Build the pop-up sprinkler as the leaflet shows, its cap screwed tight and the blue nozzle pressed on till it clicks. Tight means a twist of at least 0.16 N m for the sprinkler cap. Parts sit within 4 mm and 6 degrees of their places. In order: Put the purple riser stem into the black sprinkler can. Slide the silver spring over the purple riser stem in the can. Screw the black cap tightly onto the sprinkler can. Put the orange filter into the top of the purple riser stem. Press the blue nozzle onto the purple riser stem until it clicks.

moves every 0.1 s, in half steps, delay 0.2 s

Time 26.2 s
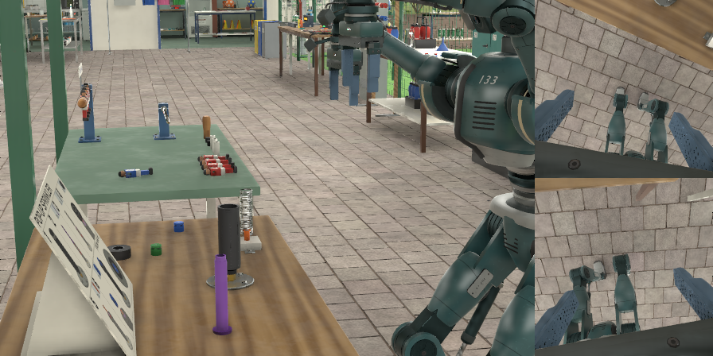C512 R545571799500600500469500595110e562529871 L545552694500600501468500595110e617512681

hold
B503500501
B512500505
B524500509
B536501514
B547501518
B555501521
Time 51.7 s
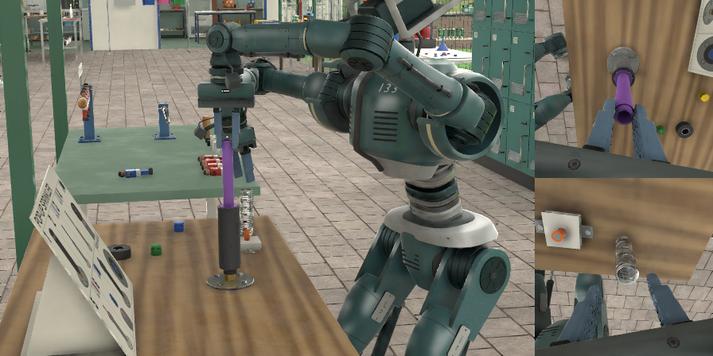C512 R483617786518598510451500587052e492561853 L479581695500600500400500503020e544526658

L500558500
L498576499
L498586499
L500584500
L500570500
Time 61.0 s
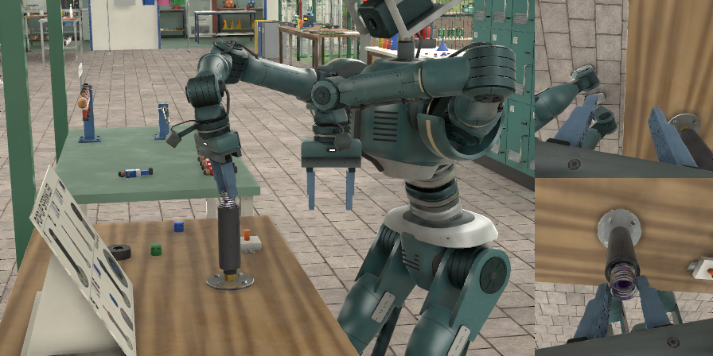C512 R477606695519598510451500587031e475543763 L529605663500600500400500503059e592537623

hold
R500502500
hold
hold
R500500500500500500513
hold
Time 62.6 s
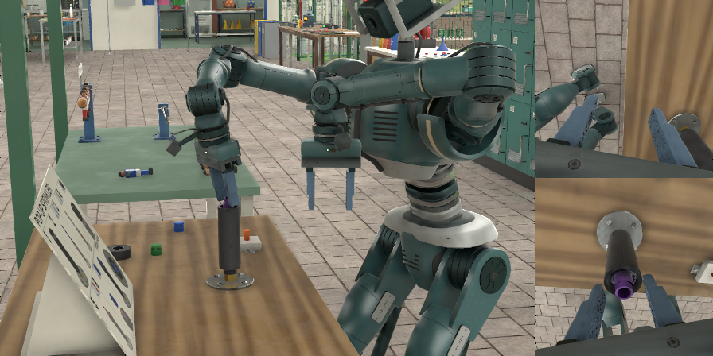C512 R477607695519598510451500587047e475544764 L529605663500600500400500503059e592537623

R450458535499506504500
R428478553498508506500e486484550
R416498562498508506500e484494556
R414510562498506506500e484504553
R415522560498508506500
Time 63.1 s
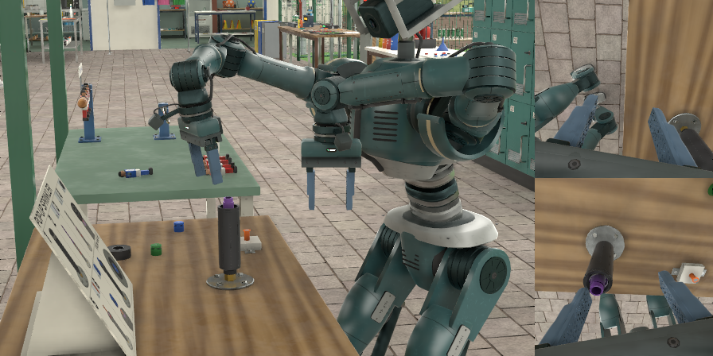C512 R465598704515599508456500590078e473540771 L529605663500600500400500503059e592537623

R418528560498508506500
R418536560499508507500
R420540557499508507500
R421544555498508506500
R423548554498508506500
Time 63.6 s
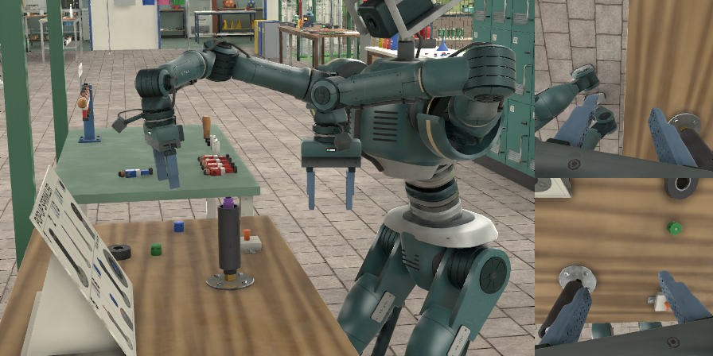C512 R442605720510599506462499593078e469544784 L529605663500600500400500503059e592537623

R425554553498508506500e494526524
R428558550497506508500e494528518
R432564548497506508500e492538514
R437574545498508506500e494542505
R447582535498508506500
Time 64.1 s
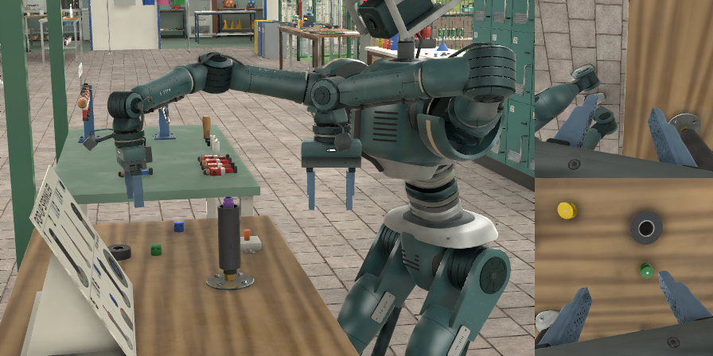C512 R422620735505600503469499595078e466552791 L529605663500600500400500503059e592537623

R460582525498508506500
R479566514496506505500
R491544505498504503500
R496520502
L500500500
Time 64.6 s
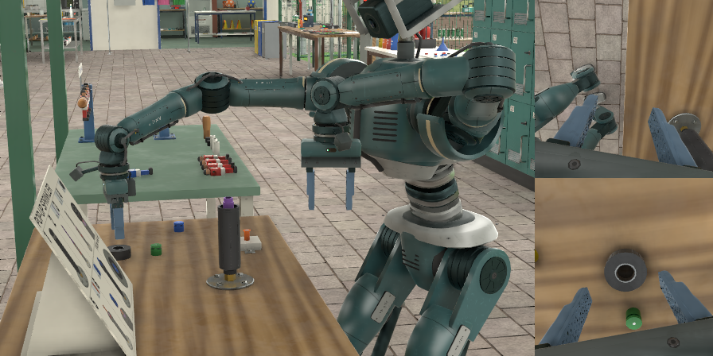C512 R411639743501600500475500597078e465563791 L529605663500600500400500503059e592537623

hold
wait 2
R500512500
R500526500
R500536500
R500538503
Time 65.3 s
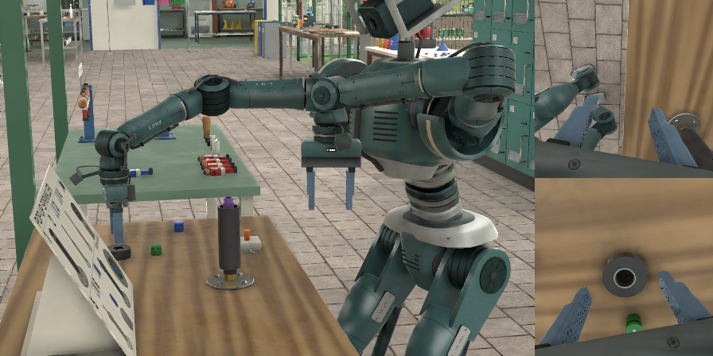C512 R411642743500600500476500597078e465565791 L529605663500600500400500503059e592537623

R500534503
R500526500
R500514500
R500506500
hold
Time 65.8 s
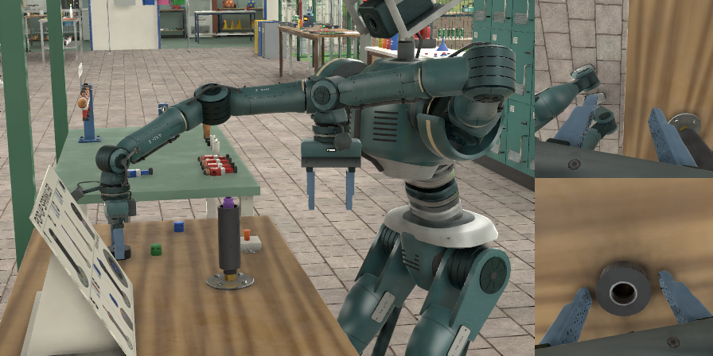C512 R411651743500600500475500597078e465571789 L529605663500600500400500503059e592537623

R501500498500500500474
hold
hold
hold
hold
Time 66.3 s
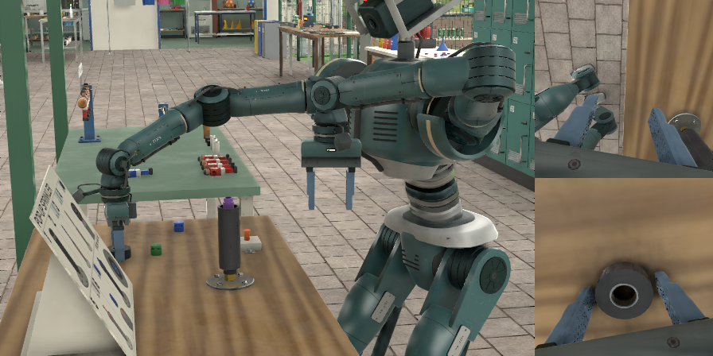C512 R411652743500600500475500597065e465571789 L529605663500600500400500503059e592537623

hold
R500500500500500500493
R500500500500500500504
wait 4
R501484498500496500500
R506464495500492500500
R521440486500482500500
R537424475500474500500
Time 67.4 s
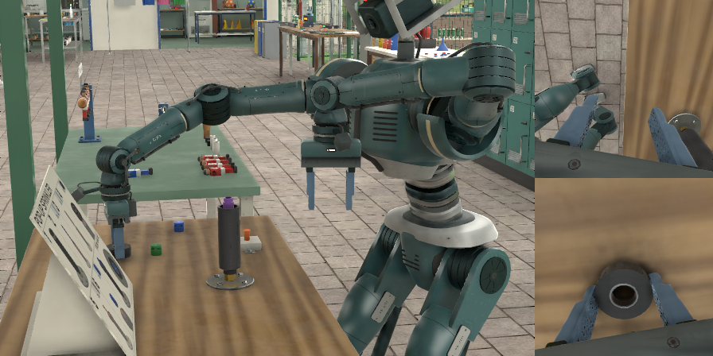C512 R411649743500600500473500596057e465570789 L529605663500600500400500503059e592537623

R550418465500470500500
R558422459500468500500e506444512
R563428455500468500500
R567430453501468498500
R568432452501468498500
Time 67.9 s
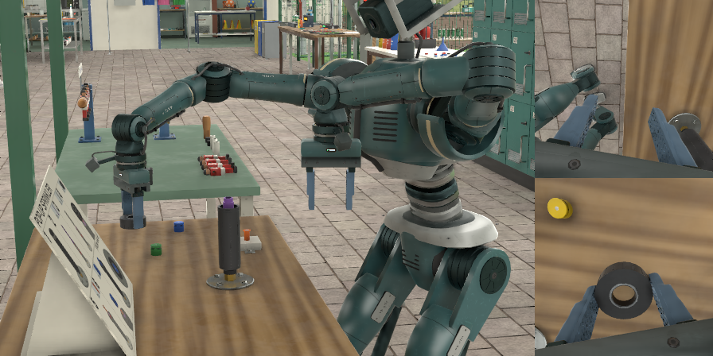C512 R423629734499600500450500587057e465557794 L529605663500600500400500503059e592537623

R569436450500468500500
R571440448500468500500
R571442448501468498500
R573444445501466498500e513464467
R575446447500468500500
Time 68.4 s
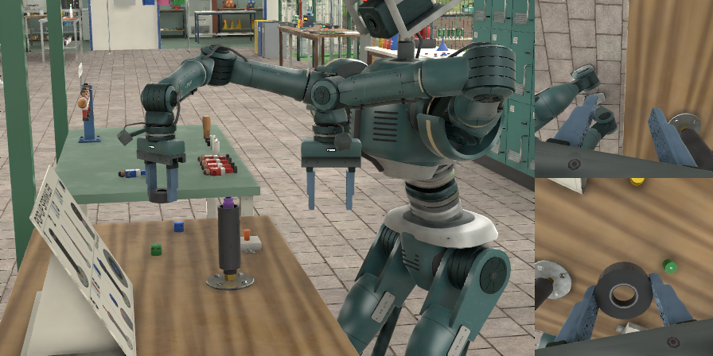C512 R442612721499600500426499568057e467547791 L529605663500600500400500503059e592537623

R575448447500468500500
R576452445498468499500
R580460443500468500500
R580468443500470500500
R571486448500472500500e519486449
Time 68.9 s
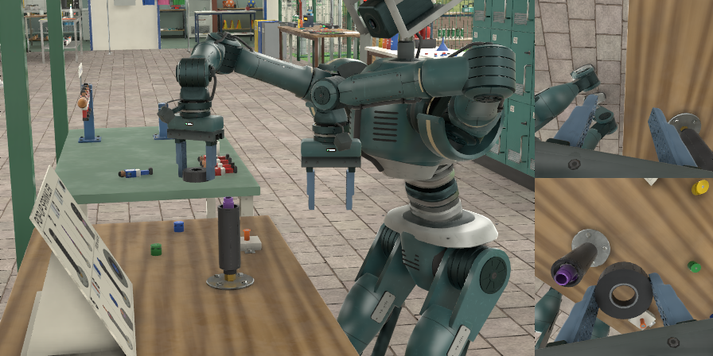C512 R462598706500600500409500542057e471539781 L529605663500600500400500503059e592537623

R556506457501476498500
R534522476500484497500
R513528490498492499500
R501520498
hold
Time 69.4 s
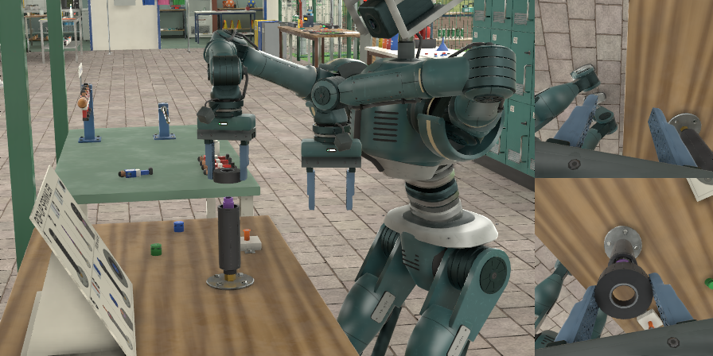C512 R477598695500600500402500522057e475538770 L529605663500600500400500503059e592537623

hold
hold
R500506500500496500500
R500514500500490500500
R500520500500490500500
R500524500500492500500
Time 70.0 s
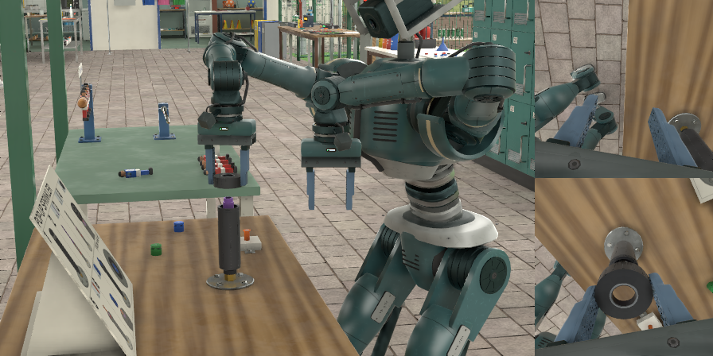C512 R477600695500600500402500520057e474539769 L529605663500600500400500503059e592537623

R500524500
R500526500
R500526500
R500524500
R500522500
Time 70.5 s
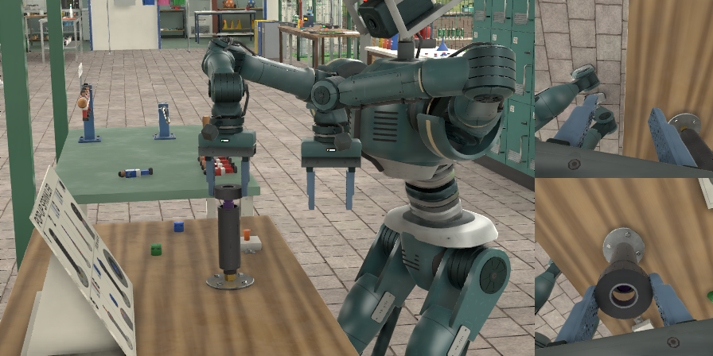C512 R477607695500600500401500514057e473543769 L529605663500600500400500503059e592537623

R502520501
R502512501
R500504500
hold
hold
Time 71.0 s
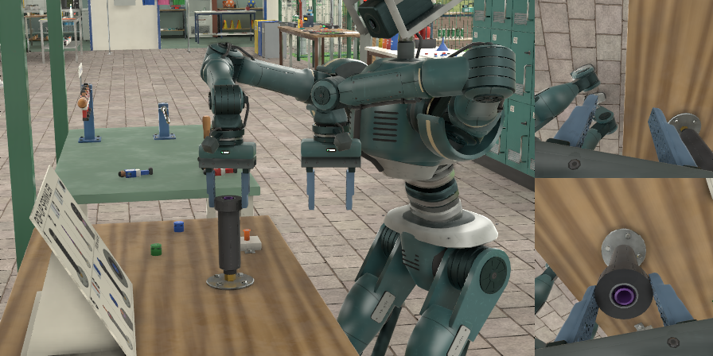C512 R477611695500600500401500514057e473545769 L529605663500600500400500503059e592537623

R500502500501546498500e505488496
R500502500501590498500
R500502500500608500500
R500502500500610500500
R500502500500610500500e509480495
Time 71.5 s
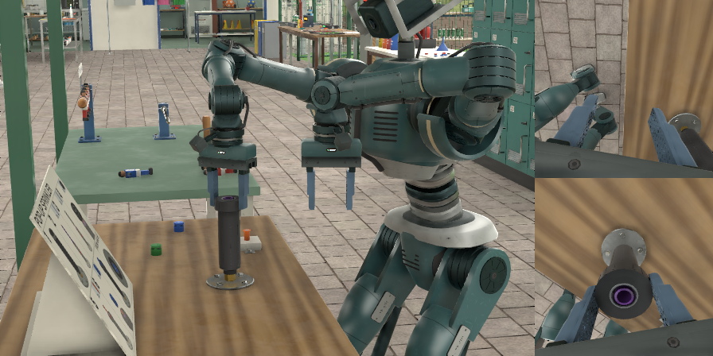C512 R477611695500600500422500563057e474542768 L529605663500600500400500503059e592537623

R500504500500610500500
R500504500500610500500
R500504500500610500500e512478494
R500504500500610500500
R500504500501610498500
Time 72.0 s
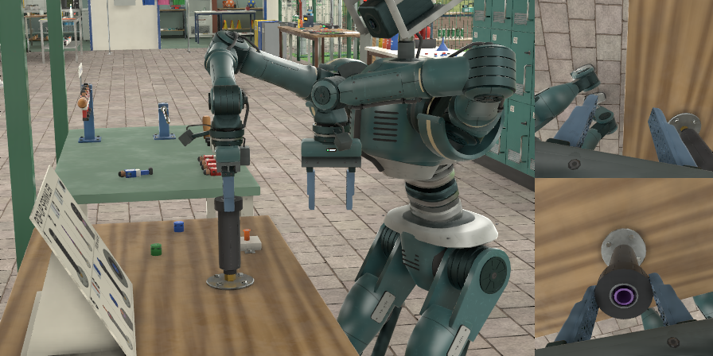C512 R477611694500600500503500600057e475538767 L529605663500600500400500503059e592537623

R500504500501610498500
R500504500502610501500e517476488
R502504501503610500500
R502504501503610500500
R502504501503610500500e523476487
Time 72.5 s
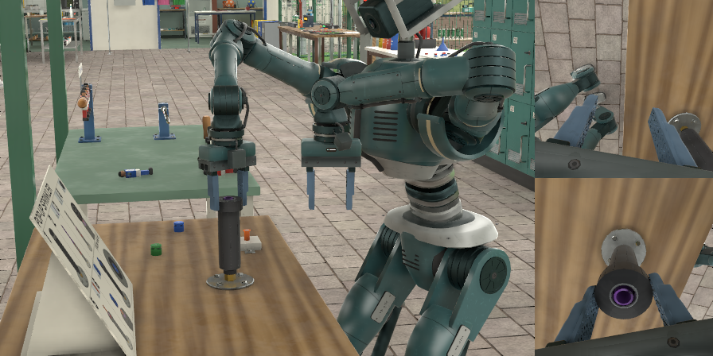C512 R477611694500600500587500549057e479532766 L529605663500600500400500503059e592537623

R500504503501610498500e516482489
R500504503501610498500e508492493
R500504503503610500500e500502497
R500504503503610500500e500502497
R500504503502610501500e500502497
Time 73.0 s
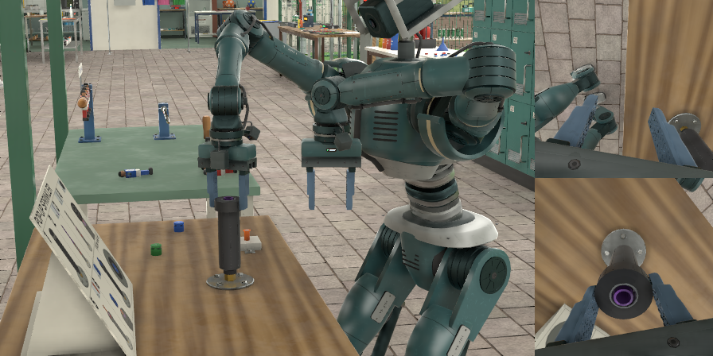C512 R477611694500600500587500450057e483526763 L529605663500600500400500503059e592537623

R500504503502610501500e500502500
R500504503503610500500e498504499
R500504503503610500500e498502499
R500504503503610500500e498504499
R500504503503610500500e502500497
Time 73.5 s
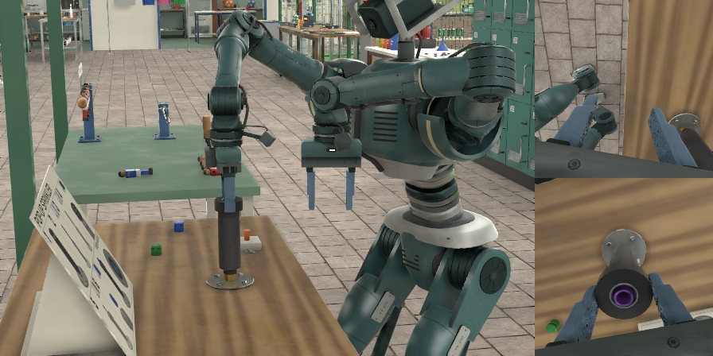C512 R477612694500600499502499400057e483527763 L529605663500600500400500503059e592537623

R500504503503610500500e500502497
R500506503503610500500
R500506503503602500500
R500506503503564500500
R500504503501524498500
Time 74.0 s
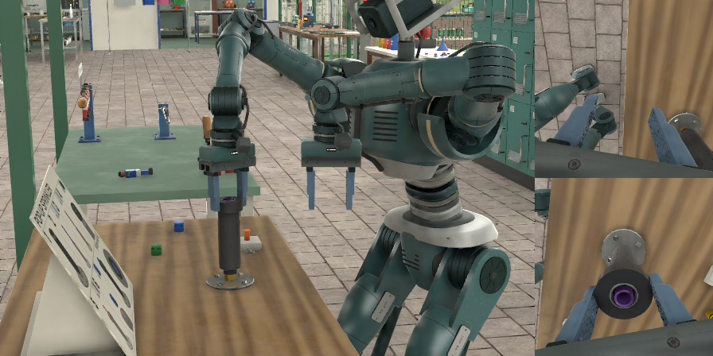C512 R477612694500600499416499446057e484526763 L529605663500600500400500503059e592537623

hold
hold
R500504503501498498511
hold
hold
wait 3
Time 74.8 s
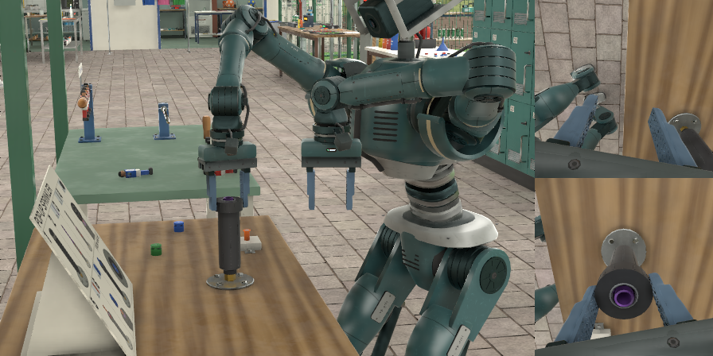C512 R477612694500600499407499463058e486524762 L529605663500600500400500503059e592537623

R501500498501492498500
R501500498500456500500
R500500500500416500500
R500500500500396500500
R498498499498394499500
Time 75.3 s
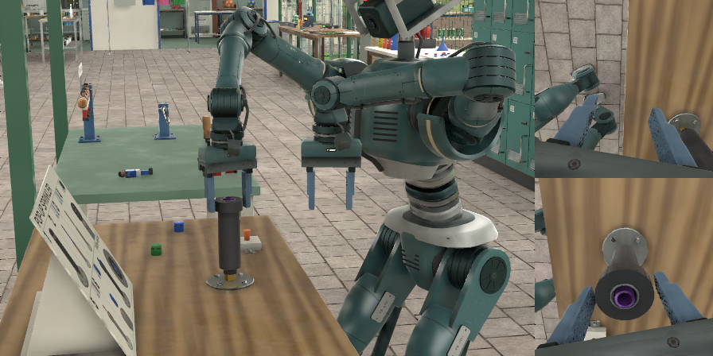C512 R477612694500600500413500451068e485525762 L529605663500600500400500503059e592537623

R500500500498394499500
R500500500500394500500
R500500500500392500500
R500500500500392500500
R500500500498394499500
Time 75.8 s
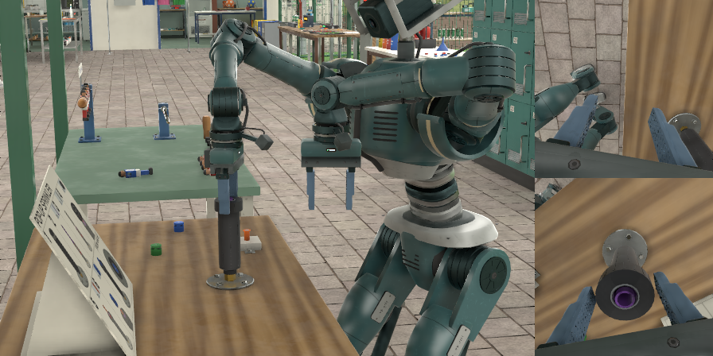C512 R477612695500600500493500400068e479532765 L529605663500600500400500503059e592537623

R500500500498394499500
R500500500500394500500
R500500500500394500500e493514502
R500500497498394499500
R500500500498392499500
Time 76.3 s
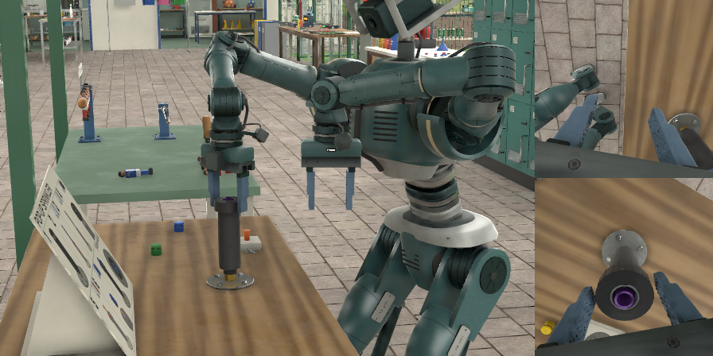C512 R477612695500600501580500440068e475539767 L529605663500600500400500503059e592537623

R500500500500392500500
R500500500500394500500
R500500500498394499500
R500500500498394499500e496510502
R500500500500394500500
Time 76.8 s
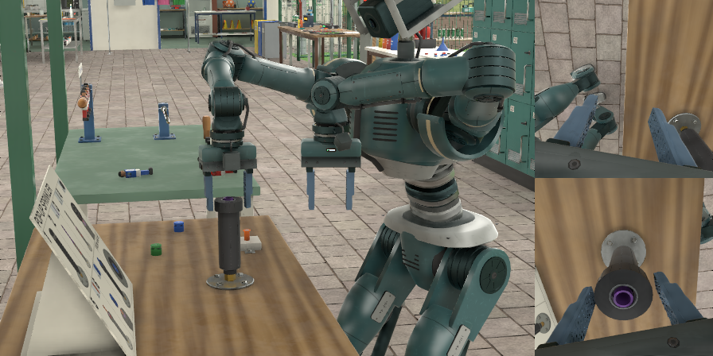C512 R477612695500600501594500535068e473544768 L529605663500600500400500503059e592537623

R501500498500392500500
R500500500500392500500
R499500502500394500500
R500500500498394499500
R500500500500394500500e498508503
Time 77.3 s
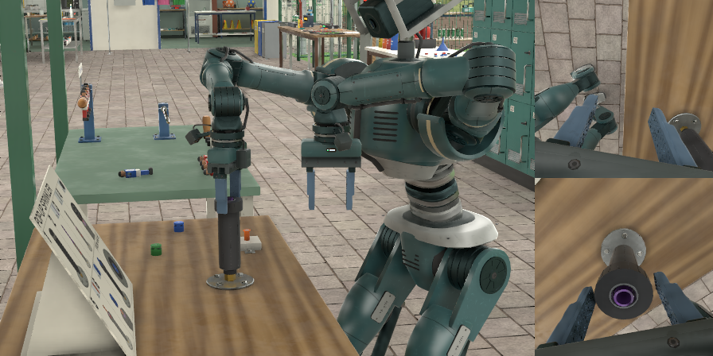C512 R477612695500600501521499598068e472547769 L529605663500600500400500503059e592537623

R500500500500394500500
R500500500500392500500
R498500499500392500500
R500500500500400500500
R501500498500438500500
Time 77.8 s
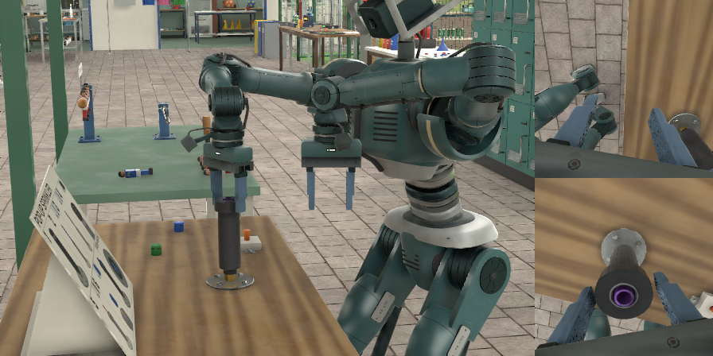C512 R477612695500600500430500571068e471551769 L529605663500600500400500503059e592537623

R500500500500478500500
hold
R500500500500500500484
hold
hold
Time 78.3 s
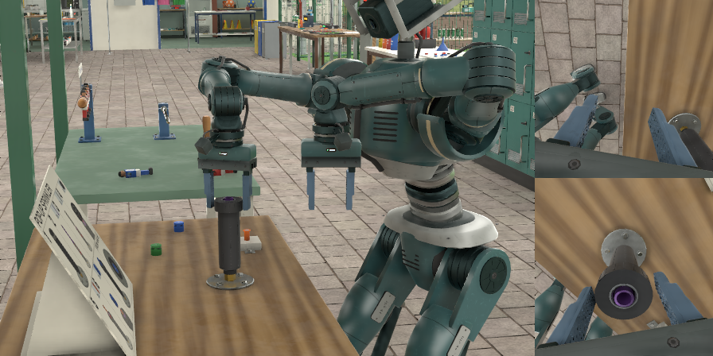C512 R477612695500600500405500530068e470553769 L529605663500600500400500503059e592537623

hold
R500500500500508500500
R500502500500546500500e503488500
R500502500500588500493
R500502500500608500504
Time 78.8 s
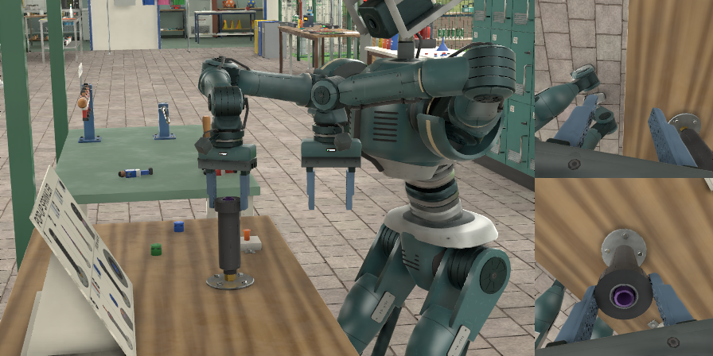C512 R477612695500600500405500532057e470553769 L529605663500600500400500503059e592537623

R500502500500610500500
R500502500500610500500
R500502500500612500500
R500502500500612500500e504484498
R502502501500610500500
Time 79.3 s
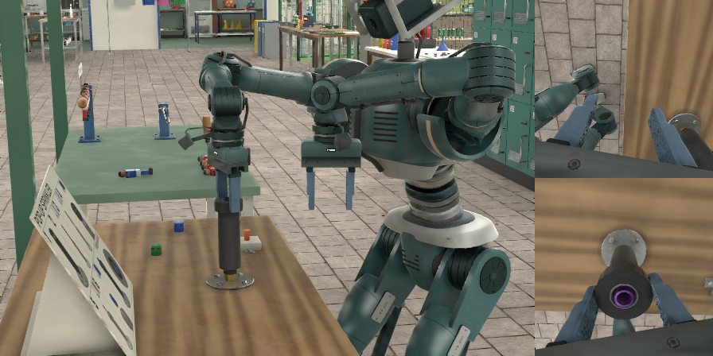C512 R477612695500600500470500595057e471550769 L529605663500600500400500503059e592537623

R502502501500610500500
R500502500501610498500
R500502500501612498500e506484495
R500502500500612500500
R500502500501610498500
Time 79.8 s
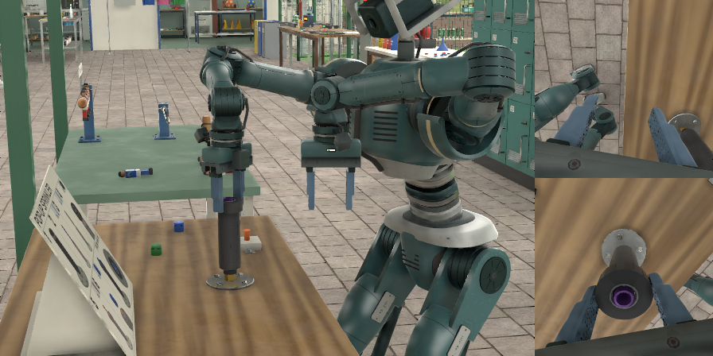C512 R477612695500600500566500575057e472546769 L529605663500600500400500503059e592537623

R500502500501610498500
R500502500503610500500e511478493
R500502500503610500500
R500504500500612500500
R500504500500612500500
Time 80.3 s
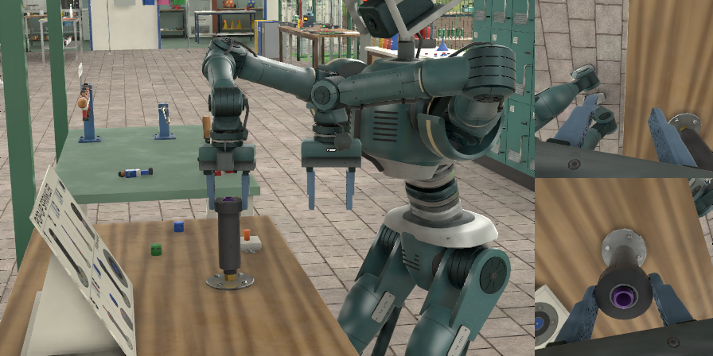C512 R477612695500600500596500471057e475539767 L529605663500600500400500503059e592537623

R500504500500610500500
R500504500500610500500e513478493
R502504501501612498500
R502504501503610500500
R500504503503610500500
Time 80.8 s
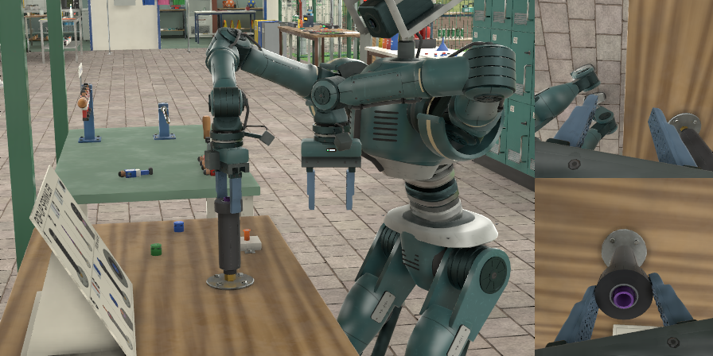C512 R477612694500600500534500406057e477535767 L529605663500600500400500503059e592537623

R500504503502610501500
R500504503503610500500
R500504503503610500500e524474486
R500506503503612500500
R500506503503604500500
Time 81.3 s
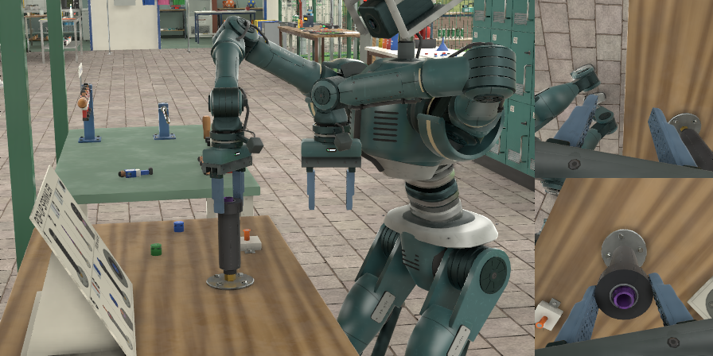C512 R477612694500600500437500423057e481529764 L529605663500600500400500503059e592537623

R500506503503564500500
R500504503503524500500
hold
hold
R500504503501498498511
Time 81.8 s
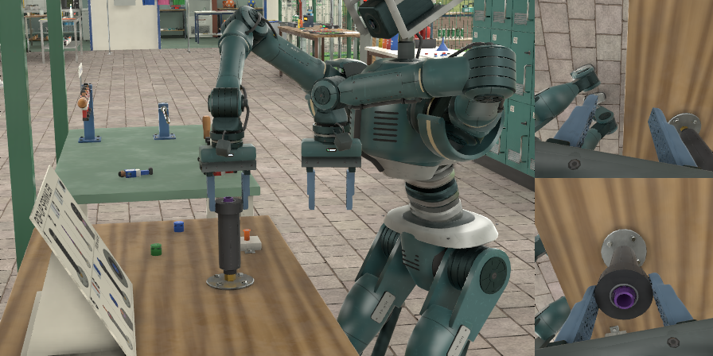C512 R477612694500600499401500483057e486524762 L529605663500600500400500503059e592537623

hold
hold
hold
R502500501500492500500
R502500501500454500500
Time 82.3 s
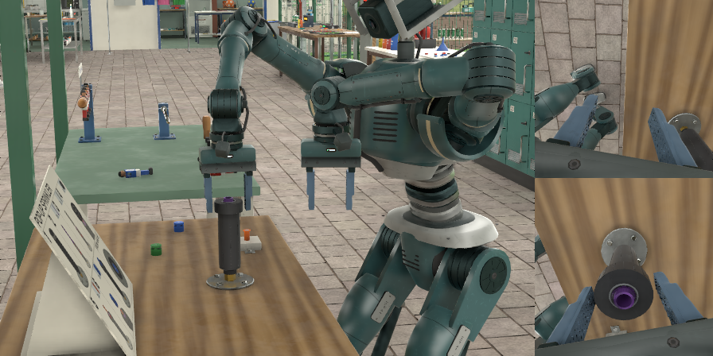C512 R477613695500600500401500483068e486525762 L529605663500600500400500503059e592537623

R500500500500414500500
R498500499500396500500
R498500499500392500500
R500500500498392499500
R500500500498392499500
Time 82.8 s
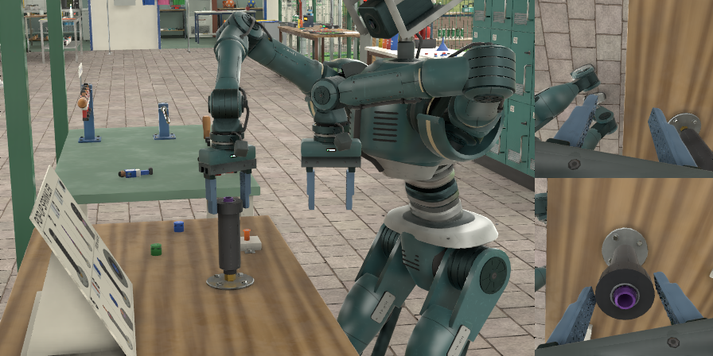C512 R477613695500600500424500435068e482528764 L529605663500600500400500503059e592537623

R500500500500392500500
R500500500500392500500e489518504
R501500498500392500500
R501498498498392499500
R500500500498392499500
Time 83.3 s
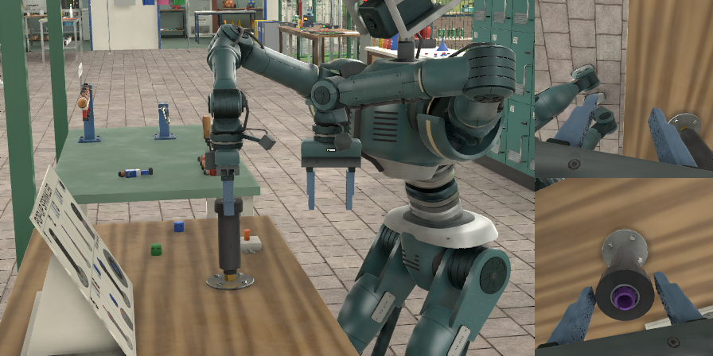C512 R477613695500600501524500403068e477536766 L529605663500600500400500503059e592537623

R497500500500392500500
R500500500500392500500
R501500498498392499500e492514504
R500500500498392499500
R500500500500392500500
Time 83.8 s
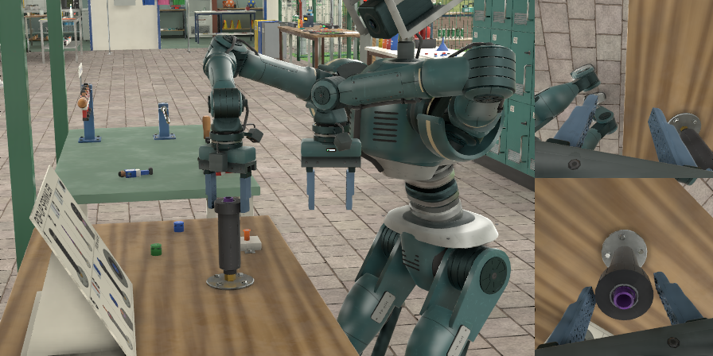C512 R477613695500600501592500460068e474541768 L529605663500600500400500503059e592537623

R500502500500392500500
R500500500498392499500
R500500500498392499500
R500500500500392500500e497510500
R500500500499392502500
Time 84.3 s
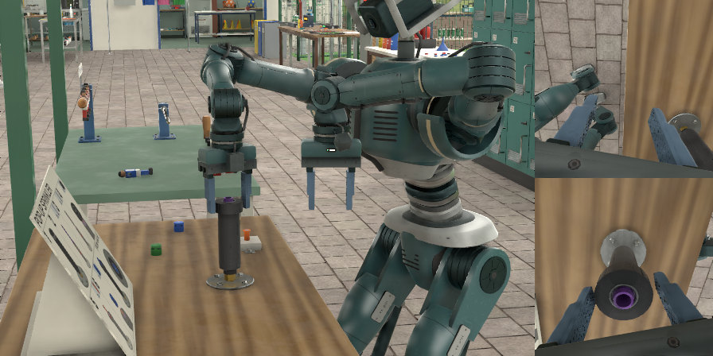C512 R477613695501600500583499556068e472545769 L529605663500600500400500503059e592537623

R500500500500392500500
R500500500500392500500
R498500499500400500500
R500500500500438500500
R500500500500478500500
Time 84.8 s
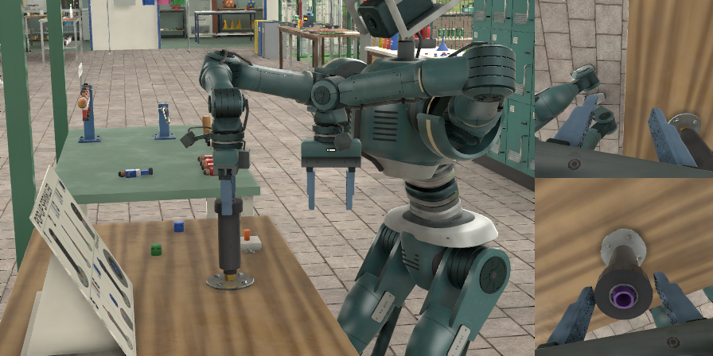C512 R477613695500600500496500600068e471549769 L529605663500600500400500503059e592537623

hold
R500500500500500500484
hold
hold
hold
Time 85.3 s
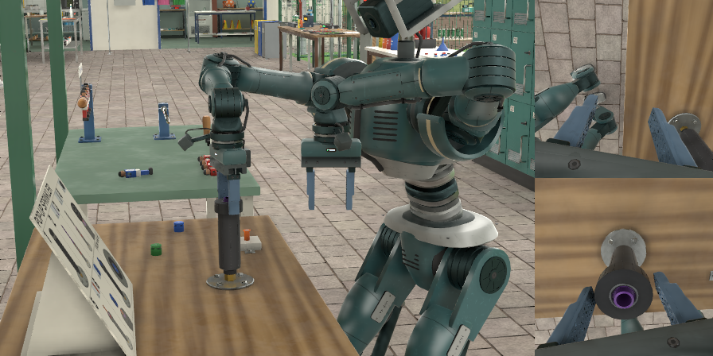C512 R477613695500600500469500595063e471550769 L529605663500600500400500503059e592537623

R500500500500508500500
R500500500500544500492e503490500
R500500500500584500500
R500500500500604500500
R500500500500608500500
